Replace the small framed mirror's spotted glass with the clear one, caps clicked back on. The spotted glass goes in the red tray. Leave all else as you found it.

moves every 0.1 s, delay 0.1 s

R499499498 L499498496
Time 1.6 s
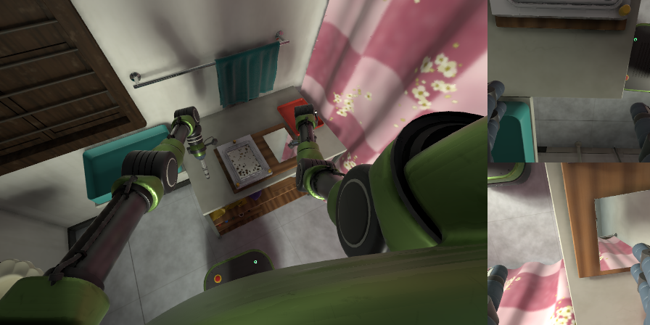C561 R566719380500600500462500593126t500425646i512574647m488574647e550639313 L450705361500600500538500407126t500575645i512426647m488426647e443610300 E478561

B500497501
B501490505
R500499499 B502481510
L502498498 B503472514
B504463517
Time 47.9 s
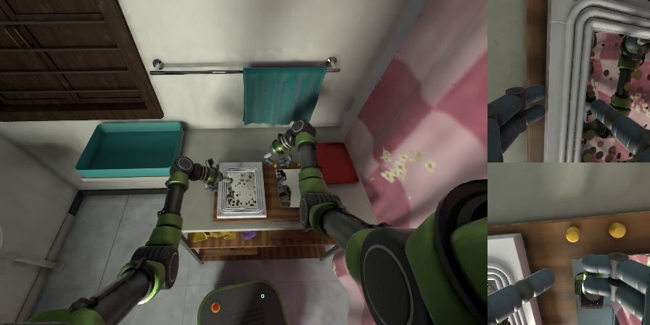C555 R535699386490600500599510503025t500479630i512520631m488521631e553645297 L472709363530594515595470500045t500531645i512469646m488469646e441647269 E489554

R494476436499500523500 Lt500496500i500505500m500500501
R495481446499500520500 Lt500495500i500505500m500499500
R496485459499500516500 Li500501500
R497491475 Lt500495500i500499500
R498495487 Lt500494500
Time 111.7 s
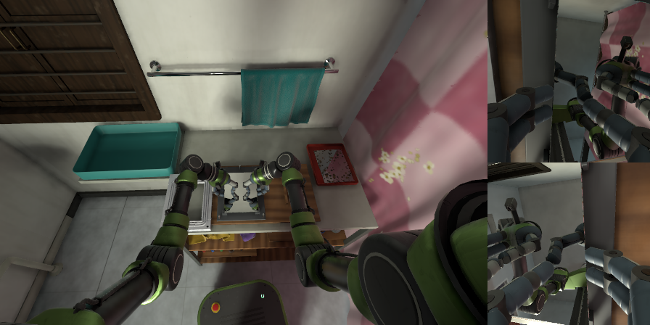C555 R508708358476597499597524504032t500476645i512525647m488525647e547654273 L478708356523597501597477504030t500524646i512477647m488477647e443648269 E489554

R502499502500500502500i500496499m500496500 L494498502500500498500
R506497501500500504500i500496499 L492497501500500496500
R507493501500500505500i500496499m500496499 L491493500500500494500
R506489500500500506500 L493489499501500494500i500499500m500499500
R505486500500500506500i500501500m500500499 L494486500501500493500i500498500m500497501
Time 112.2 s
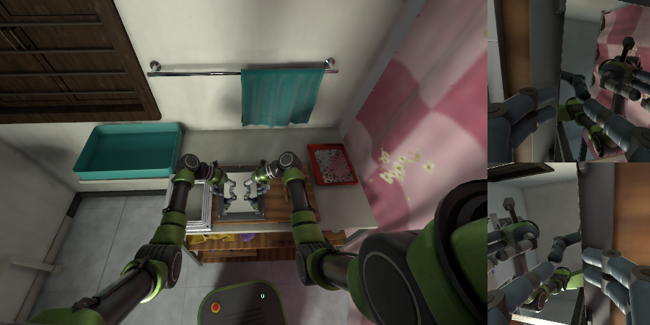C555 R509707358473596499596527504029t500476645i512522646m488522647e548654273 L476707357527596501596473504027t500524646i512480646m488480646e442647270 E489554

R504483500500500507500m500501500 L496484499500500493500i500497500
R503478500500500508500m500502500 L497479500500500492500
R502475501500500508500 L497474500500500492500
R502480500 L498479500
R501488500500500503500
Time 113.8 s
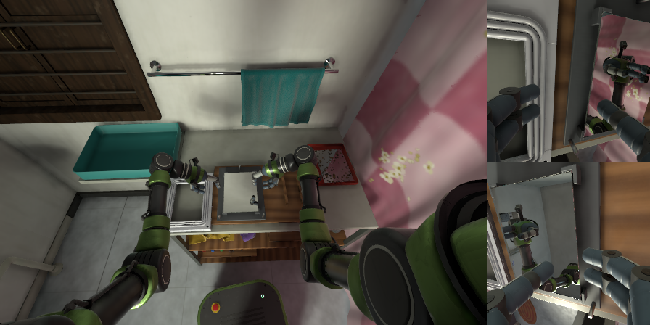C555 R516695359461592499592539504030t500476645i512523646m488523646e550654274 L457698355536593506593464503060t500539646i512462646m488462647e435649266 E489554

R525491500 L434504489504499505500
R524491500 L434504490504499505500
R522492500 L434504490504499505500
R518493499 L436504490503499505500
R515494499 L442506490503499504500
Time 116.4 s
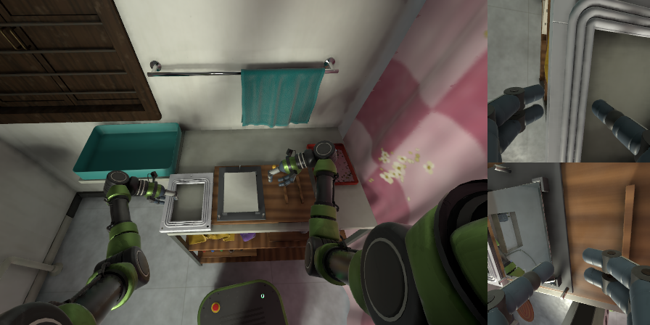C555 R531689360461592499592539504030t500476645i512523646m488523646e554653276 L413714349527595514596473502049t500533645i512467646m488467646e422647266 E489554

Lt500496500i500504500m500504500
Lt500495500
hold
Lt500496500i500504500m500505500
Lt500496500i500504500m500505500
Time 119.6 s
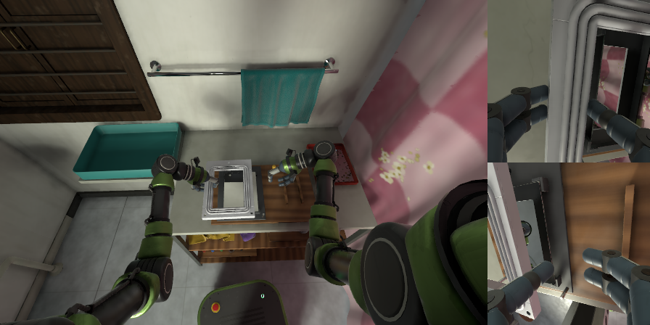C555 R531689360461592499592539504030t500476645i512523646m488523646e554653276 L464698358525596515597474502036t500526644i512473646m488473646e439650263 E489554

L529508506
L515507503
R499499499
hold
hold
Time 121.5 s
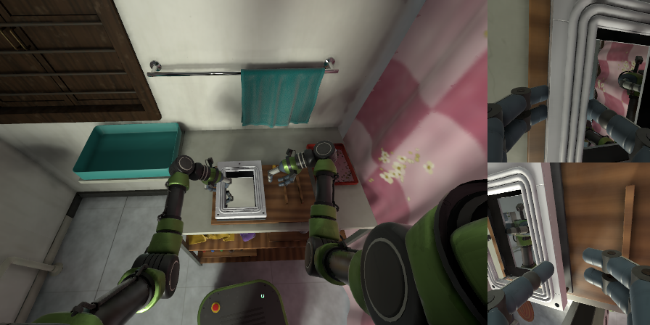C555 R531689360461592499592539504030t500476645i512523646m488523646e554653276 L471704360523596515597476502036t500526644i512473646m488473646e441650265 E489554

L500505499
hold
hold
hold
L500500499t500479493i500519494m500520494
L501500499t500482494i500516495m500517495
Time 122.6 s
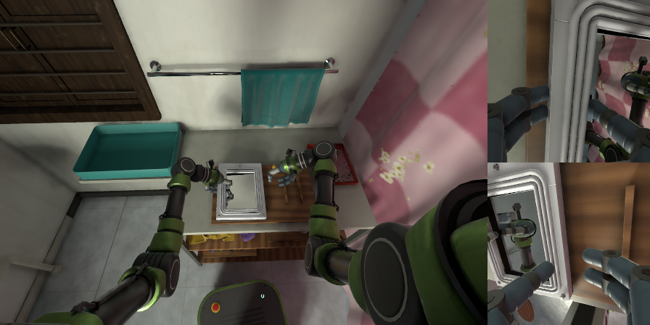C555 R531689360461592499592539504030t500476645i512523646m488523646e554653277 L471708361523596515597477502037t500527645i512473646m488473646e441649266 E489554

L497499497m500510498
L498500496t500489497i500509498m500509498
L500500495
L502500496i500508498
L503499497
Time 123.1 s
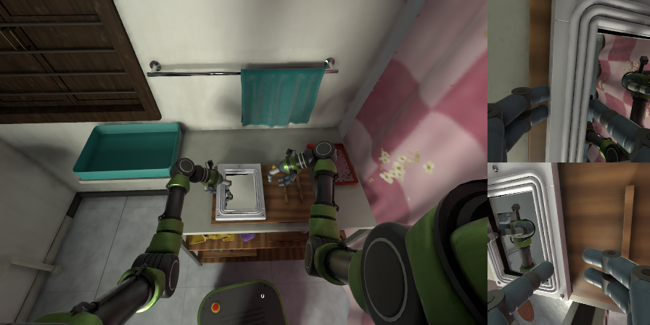C555 R531690360461592498592539504030t500476645i512523646m488523646e554653276 L471708360523596515597476502037t500528645i512473646m488473646e441650265 E489554

L503500499
L503499500
L501499501500500500500
L499499502
L499499501
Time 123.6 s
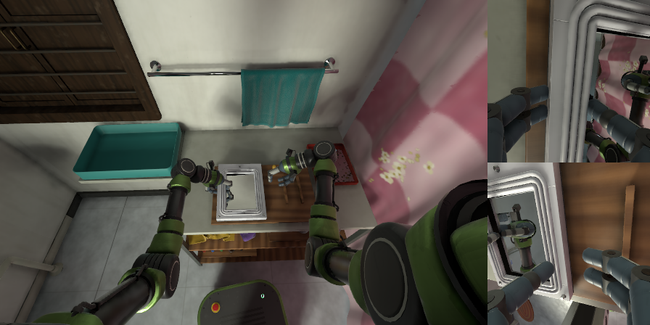C555 R531689360461592499592539504030t500476645i512523646m488523646e554653277 L472708360523596515597477503037t500527645i512473646m488472646e442649265 E489554

L498500499
hold
L499501498
hold
hold
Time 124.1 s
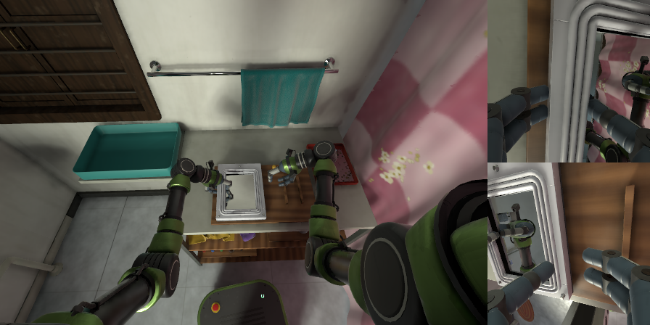C555 R531689360461592499592539504030t500476645i512523646m488523646e554653277 L471708360523596515597477503037t500527645i512473646m488472646e441649265 E489554

L500500499
Lt500491498i500509498
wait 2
Lt500495499i500505499m500505499
Lt500499500i500499500m500500501
Lt500501500i500498500m500498500
Lt500503500i500497500m500497500
Lt500504500i500497500m500497499
Lt500509500i500494500m500494500
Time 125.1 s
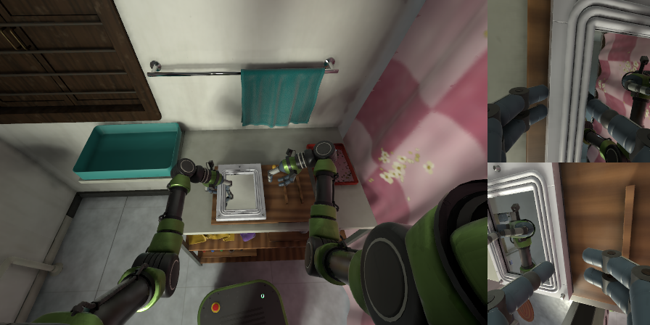C555 R531689360461592499592539504030t500476645i512523646m488523646e554653277 L471709360523596515597476502041t500528645i512471646m488470647e441649265 E489554

Lt500508500
hold
Lt500502500
hold
R500501505500500498500 L499493499i500499500
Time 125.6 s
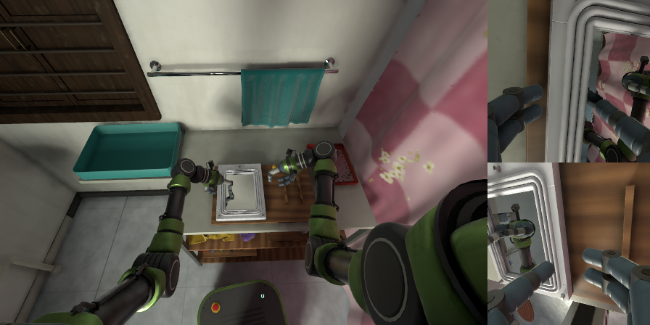C555 R531689360461592499592539504030t500476645i512523646m488523646e554653277 L471709360523596515597476502055t500537645i512465646m488465647e441649265 E489554

R501504517500500493500t500510497i500493498m500493498 L499481499
R501508531500500488500t500503500i500498500m500497500 L498470496498500500500t500508500i500491500m500491500
R502513543501500482500t500509497i500493498m500493498 L495465492496500499500t500512500i500487500m500487500
R502515552501500479500t500520491i500484494m500483494 L490472483491501497500
R502516556501500477500t500502500i500499500m500498500 L483485473485502495500
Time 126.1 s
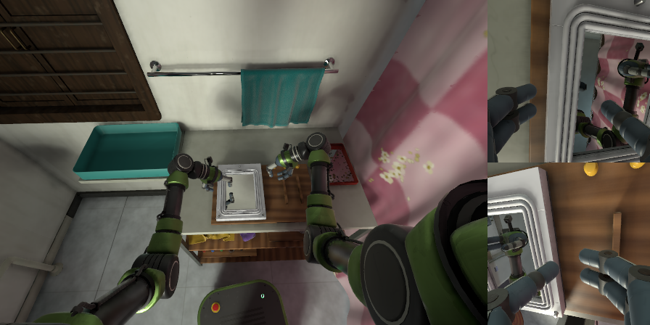C555 R532694373478597499597522504011t500487642i512515644m488515644e553649289 L470699358524596511597476503075t500547645i512455646m488454647e441650265 E489554

R502517556501500477500t500509497i500493498m500493498 L479497465481503494500
R502519554502500478500t500487506i500509504m500509504 L477504462480503493500
R501522543502500482500 L480511467482503494500
R501524526502500488500i500507503 L485521476487502495500
R501520511 L492527485492501497500
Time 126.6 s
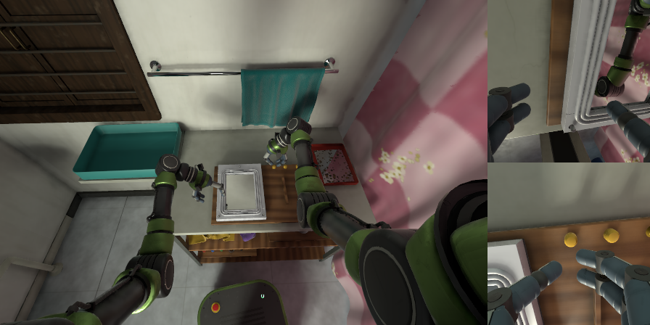C555 R533702392504600499600496504017t500483645i512517646m488517646e550640305 L463700345532594488595469506080t500549645i512452646m488452647e438650264 E489554

R501512503 L496527492
R500505500 L499523496
L500519498
L500514499
hold
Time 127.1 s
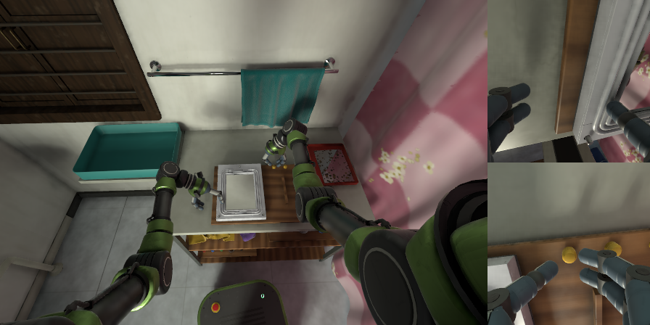C555 R533706394507600501600493504021t500480645i512519646m488518646e548637309 L462710342534592483594467507081t500550645i512452646m488452647e437649266 E489554

L500506499
Lt500497501
hold
Lt500496502
R500500500 Lt500495502
R501506501t500504498i500497499m500497499
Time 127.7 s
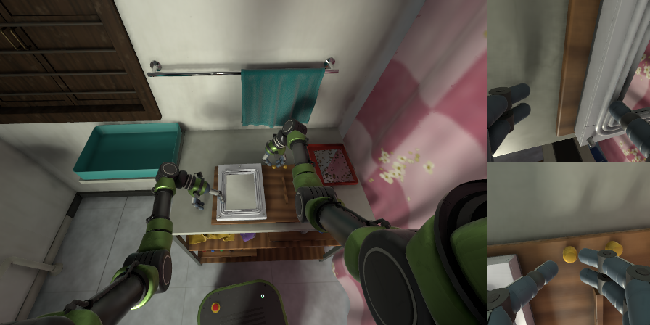C555 R533706395507600501600493504021t500480645i512519646m488518646e549637309 L462710343536592483593465507083t500552645i512452646m488452647e436649267 E489554

R501513501t500502500i500498500m500499500 Lt500494501
R501518501t500505498i500496499m500496499
R501518500t500510497i500493498m500493498 Lt500493501
R500512500t500499501i500501501m500501501
Ri500502501m500502501 Lt500493501
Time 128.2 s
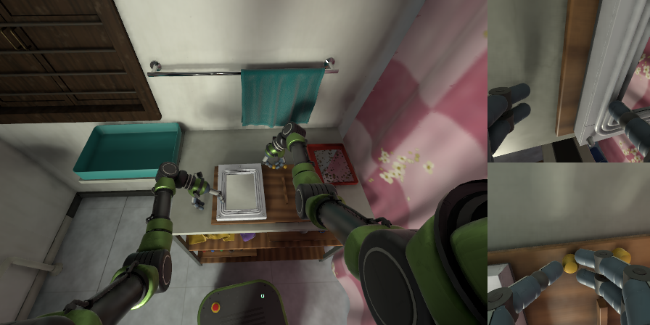C555 R534712395507600500600493504010t500487643i512514645m488514645e549636311 L462710343536592483593465507082t500551646i512452646m488452647e436649267 E489554

R500502499t500494503m500504502 Lt500492501
Rt500501501i500497500m500497500 Lt500492500
Rt500502501i500496500m500495500
Rt500503501i500495500 Lt500492500
Rt500499500i500495500m500495500
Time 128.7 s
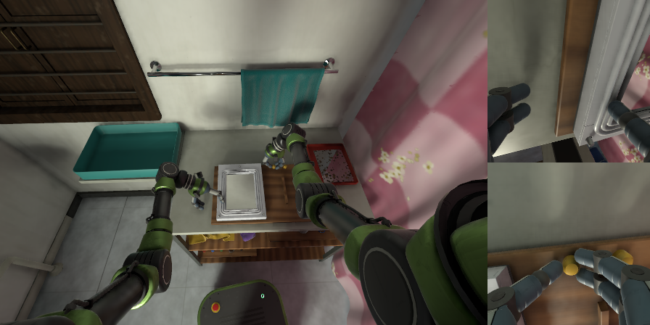C555 R534712395507600501600493504011t500486645i512514647m488514647e549636312 L462710343536592483593465507081t500551645i512452646m488452647e436649267 E489554

Rt500503499i500498499m500498499 Lt500491501
Rt500508496i500494497m500493497
Rt500515493i500490495m500490495
Rt500516493i500489495m500489495 Lt500490501
R500499499t500514494
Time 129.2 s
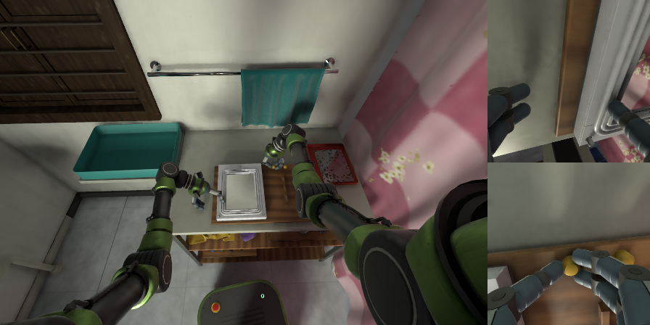C555 R534712395507600501600493504007t500487644i512512646m488512646e549636312 L462710343536592483593465507081t500551645i512452646m488452647e436649267 E489554

R500487499
R500474500
R499461499
R498456494500501500500 Lt500490501
R491461481500504500500
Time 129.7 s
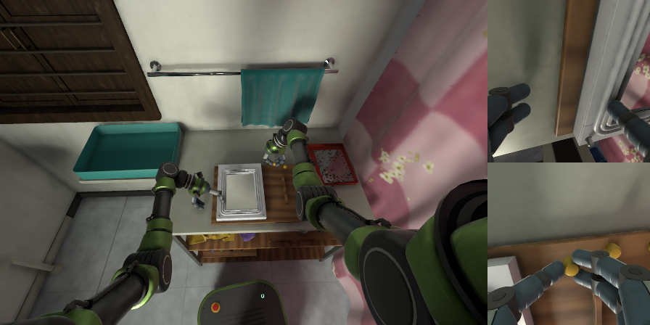C555 R533704395507600501600493504007t500488644i512512646m488511646e548637310 L462710343536592483593465507081t500550645i512452646m488452647e436649267 E489554

R484470466499507500500 Lt500489500
R477482451499510500500
R474490443499512500500
R472495439500513500500
R471496438500514500500
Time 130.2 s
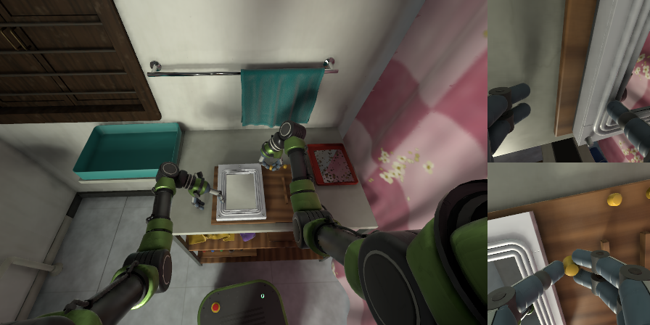C555 R525694377507600500599493490007t500488644i512512646m488511646e546649290 L462710343536592483593465507080t500549645i512452646m488452647e436649267 E489554

R471497438500514500500
R470497438499513500500 L499506498
R469497439499513500500 Lt500489501
R467497440499513500500
R464497443500512500500
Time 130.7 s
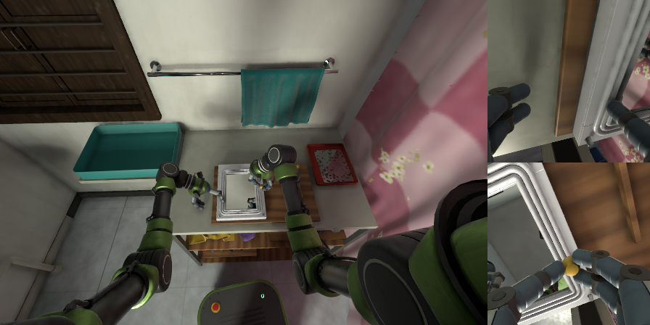C555 R514693354507600498596493473007t500488644i512512646m488511646e546655270 L462710343536592483593465507080t500550645i512452646m488452647e436649267 E489554

R460497446500511501500
R454497452500510501500
R448497458500508501500
R442497469500506500500
R437498480
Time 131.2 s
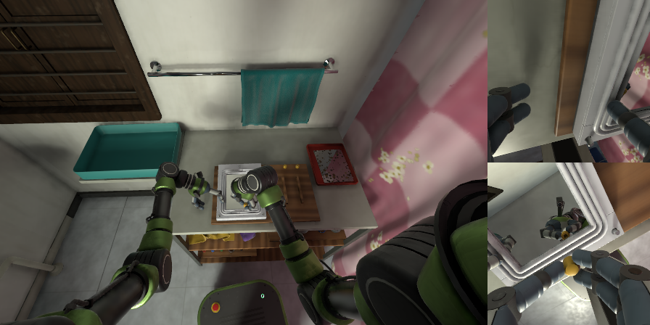C555 R493692332507600498591493459007t500488644i512512646m488511646e548657255 L462710344536592484593465507080t500550646i512452646m488452647e436649268 E489554

R436498488
R439500492
R454506495 Lt500488501
R471512497 Lt500488500
R487511499
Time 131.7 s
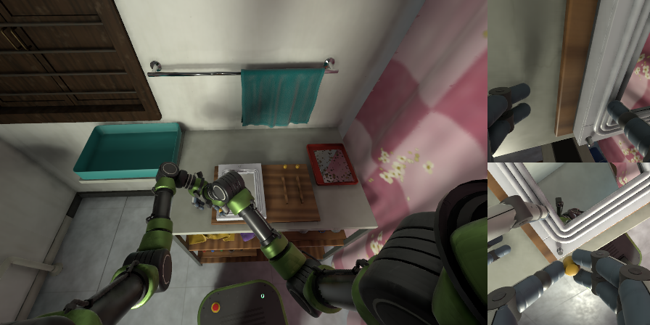C555 R473693329507600497590492457007t500488644i512512646m488511646e542656261 L462710343536592483593465507081t500550646i512452646m488452647e436649267 E489554

R495507499 Lt500487500
hold
hold
hold
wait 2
R501500500
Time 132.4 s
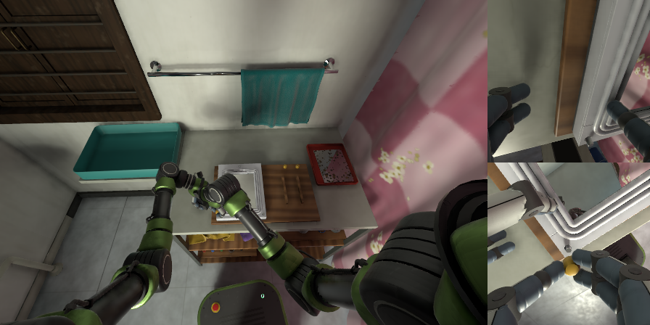C555 R470695329507600497590493458007t500488644i512512646m488511646e541656261 L462710343536592484593465507080t500549645i512452646m488452647e436649267 E489554

hold
hold
R500500500
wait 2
R500508501
R500516501 Lt500487501
R500520500
R500519500
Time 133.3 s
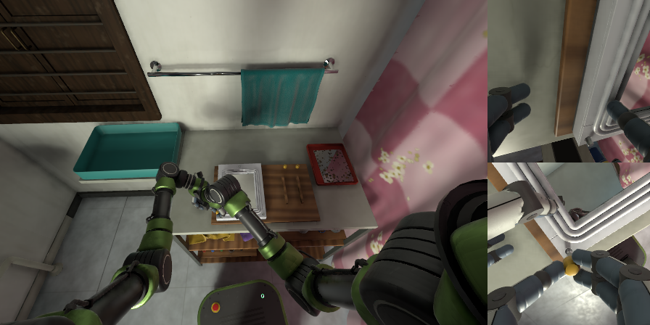C555 R470699329507600497590493458007t500488644i512512646m488511646e541656261 L462710343536592484593465507080t500549646i512452646m488452647e436649267 E489554

R500516500
R500514500
R500509500 Lt500487500
hold
hold
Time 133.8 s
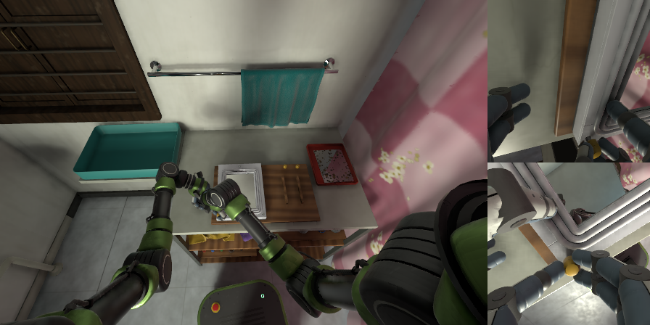C555 R470704329507600497590493458007t500488644i512512646m488512646e541656261 L462710344536592484593464507080t500549646i512452646m488452647e436649267 E489554

hold
R500500500
hold
Rt500506498i500494498m500494498
R500500500500501500500t500501500i500499500m500499500
R500499500t500499500i500501500m500501500
R500497500t500498500i500503500m500503500
R500496500t500497500i500504500m500504500
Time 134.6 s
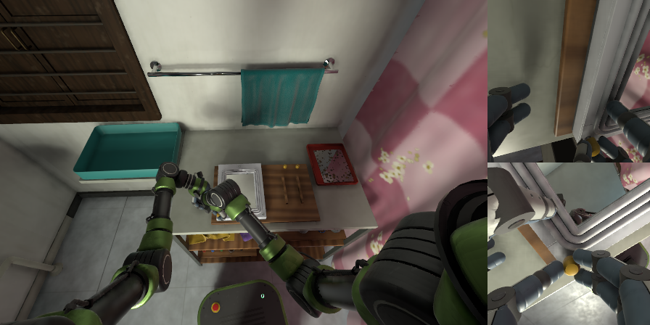C555 R470704329507600497590493457010t500486645i512514646m488513646e541656261 L462710344536592484593464507080t500549646i512452646m488452647e436649268 E489554

hold
R500498499m500502500
Rt500498500m500502500
Rt500497500i500501500m500502500
Rt500497501i500501500m500502500
